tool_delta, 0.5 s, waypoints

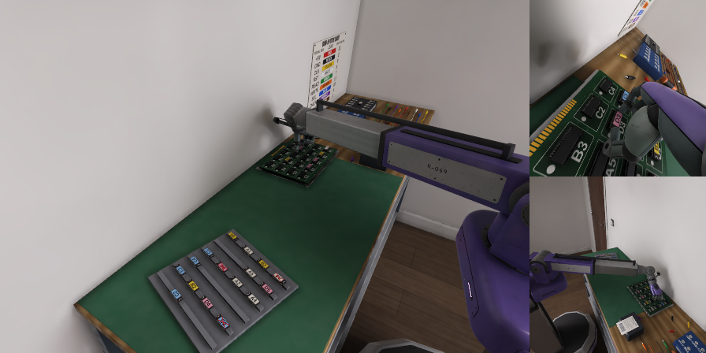R 164 634 1172, -1 100 2, 54 -1 84, 10, tips 17 26 104, 17 69 104, 7 32 70, -8 28 64, -17 31 57. Base. Camera 654, 1 55 83, 100 -2 0

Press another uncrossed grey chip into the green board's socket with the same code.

R494412476501499483507t499496500i499504500m500502513r499502510l500500507 B500500500
